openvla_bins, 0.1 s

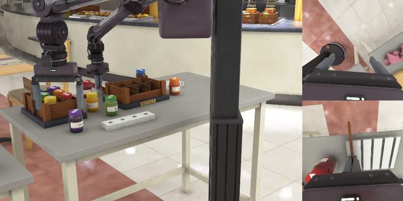R -278 -77 2135, 2 96 29, 79 -19 58, 5. L -261 13 1142, 2 96 29, -99 -1 10, 110. Base. Camera 586, -2 -96 -29

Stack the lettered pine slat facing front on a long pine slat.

128 124 127 128 128 128 0 128 128 128 128 128 128 255 128 128 128
